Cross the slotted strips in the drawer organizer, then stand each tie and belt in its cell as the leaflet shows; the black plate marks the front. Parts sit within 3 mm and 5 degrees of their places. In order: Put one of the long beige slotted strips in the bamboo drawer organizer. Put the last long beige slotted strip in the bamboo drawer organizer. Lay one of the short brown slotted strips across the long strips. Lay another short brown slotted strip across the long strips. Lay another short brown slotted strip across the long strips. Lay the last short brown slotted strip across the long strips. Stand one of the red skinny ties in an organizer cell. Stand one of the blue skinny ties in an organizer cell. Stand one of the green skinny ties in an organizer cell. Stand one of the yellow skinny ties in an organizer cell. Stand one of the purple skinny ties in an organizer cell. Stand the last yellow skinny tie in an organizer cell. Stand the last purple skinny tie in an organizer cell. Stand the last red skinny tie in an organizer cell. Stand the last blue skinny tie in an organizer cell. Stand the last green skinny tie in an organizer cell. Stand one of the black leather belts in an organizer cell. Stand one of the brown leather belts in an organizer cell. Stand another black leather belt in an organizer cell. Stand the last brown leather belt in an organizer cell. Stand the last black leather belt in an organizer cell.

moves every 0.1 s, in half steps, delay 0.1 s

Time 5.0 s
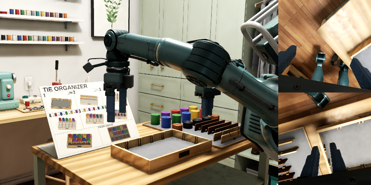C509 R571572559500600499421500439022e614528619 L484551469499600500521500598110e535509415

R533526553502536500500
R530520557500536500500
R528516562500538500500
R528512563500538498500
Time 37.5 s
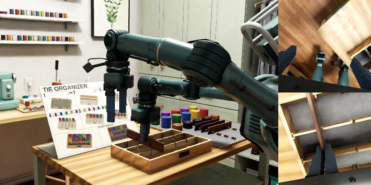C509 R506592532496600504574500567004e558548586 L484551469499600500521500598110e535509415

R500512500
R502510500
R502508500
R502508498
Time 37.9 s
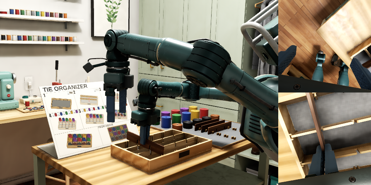C509 R506594532496600504574500567004e558549586 L484551469499600500521500598110e535509415

R502508498498500498500
R500508500496498496500
R498510502496500496500
R500510500496500496500
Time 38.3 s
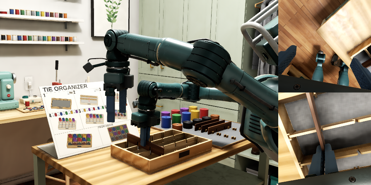C509 R506596532497600502574500567004e558551586 L484551469499600500521500598110e535509415

R500510500496500496500
R498510502
R498510502
R500510500
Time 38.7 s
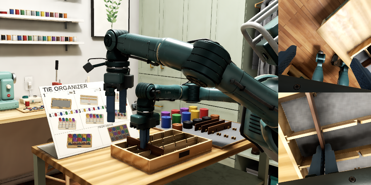C509 R506598532500600500574500567004e558552586 L484551469499600500521500598110e535509415

R500512500
R500512500
R500512500
R500510500
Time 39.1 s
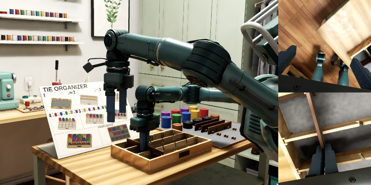C509 R506601532500600500574500567004e559553586 L484551469499600500521500598110e535509415

R500512500
R500512500
R500512500
R500508500
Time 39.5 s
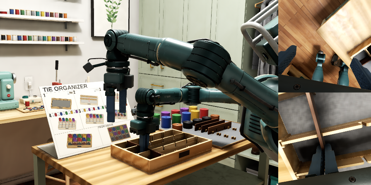C509 R506603532500600500574500567004e559554586 L484551469499600500521500598110e535509415

R500506500500500500500
hold
hold
R500500500
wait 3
R500500500500500500516
hold
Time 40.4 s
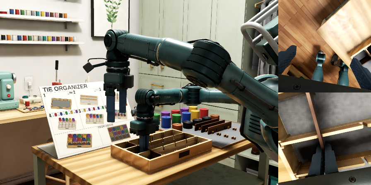C509 R506603532500600499574501567004e559555586 L484551469499600500521500598110e535509415

hold
hold
R500498500
R500482500
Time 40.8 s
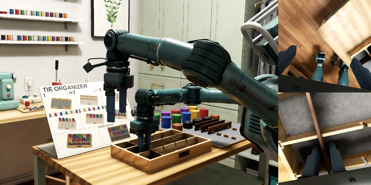C509 R506604532500600499574501567020e559555586 L484551469499600500521500598110e535509415

R502464502
R518450514500494500500
R536444535500484500500
R556460555500476500500
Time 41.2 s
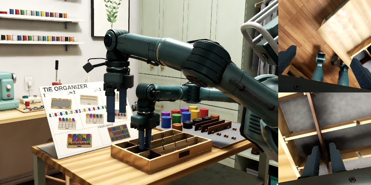C509 R507597533500600500573500568020e559552588 L484551469499600500521500598110e535509415

R569484567500470500500
R576498573500466498500
R578500575500466498503
R578498575500466498500
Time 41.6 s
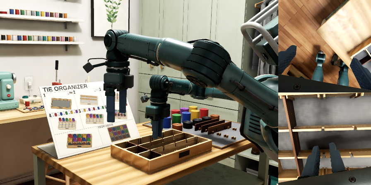C509 R521591547499600499557501582020e572550602 L484551469499600500521500598110e535509415

R578498575500464498500
R578500575500464498500
R578500575500464500500
R576498575500462500500
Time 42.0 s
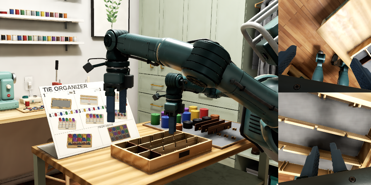C509 R538591564500600499533501594023e592551615 L484551469499600500521500598110e535509415

R578498575500462498500
R576498575502464498500
R576498575502464500500
R578498575500462500500
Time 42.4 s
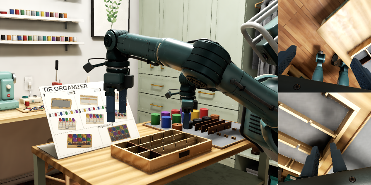C509 R554591580500600499506501600023e616550622 L484551469499600500521500598110e535509415

R578498575500462498500
R576496575500462498500
R576496575500464498500
R578498575500464500500e597490466
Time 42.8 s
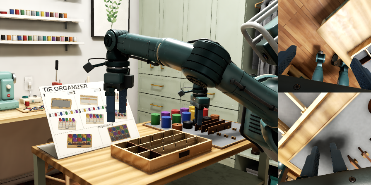C509 R571590597500600499478501598023e642546620 L484551469499600500521500598110e535509415

R578500575500464500500e591500463
R578498575500464500500e578500460
R576498575500464500500
R576498573502466500500
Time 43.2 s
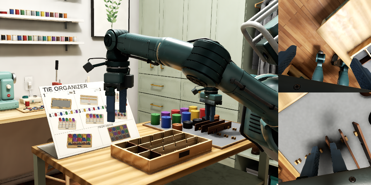C509 R587589613500600499453501588023e662545612 L484551469499600500521500598110e535509415

R573500569502468500500
R553510551500476498500
R531522529500486498500
R511524513
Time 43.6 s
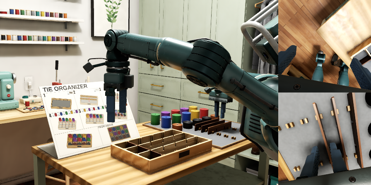C509 R602590628500600499435501576023e673544604 L484551469499600500521500598110e535509415

R504518504502498500500
R500510500
hold
hold
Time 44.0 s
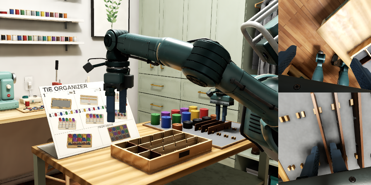C509 R604594629500600499433501574023e674544603 L484551469499600500521500598110e535509415

hold
R500514500
R498528498e502510500
R500534498e500508500
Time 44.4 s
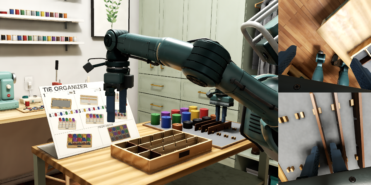C509 R603596629500600499433501574023e674544603 L484551469499600500521500598110e535509415

R498532500
R500530500
R500526500
R500516500
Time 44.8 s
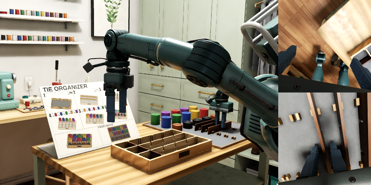C509 R603603629500600499433501574023e674545603 L484551469499600500521500598110e535509415

hold
hold
R500498500500500500477
hold
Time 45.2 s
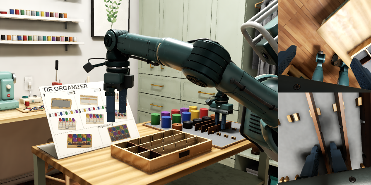C509 R603604629500600499433501574023e674545604 L484551469499600500521500598110e535509415

hold
hold
hold
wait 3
R500480500
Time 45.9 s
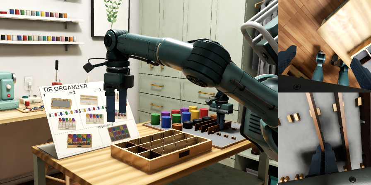C509 R603604629500600499433501574004e674545603 L484551469499600500521500598110e535509415

R500456498
R493430493500504500500e498502502
R484418483500508500500e485504512
R460442462498520500500e472504523
